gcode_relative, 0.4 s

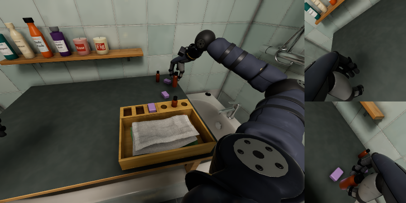R 474 -507 159, 0 0 -100, 100 -5 0, 21, tips 15 28 124, 24 63 125, 6 63 125, -10 43 56, -22 42 51. L 502 163 192, 0 1 -100, -97 23 1, 26, tips 14 -26 124, 21 -68 125, 4 -68 125, -13 -68 122, -28 -70 109. Base. Head -39 40. Camera 116 -54 461, 59 -48 -64, -63 -78 0

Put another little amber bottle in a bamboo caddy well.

T1 G91 G1 X-50.1 Y18.7 Z0.4 A0.0 B0.0 C0.7 S5.8
T2 G91 G1 X0.0 Y0.0 Z0.0 A0.0 B0.0 C0.0 S26.6
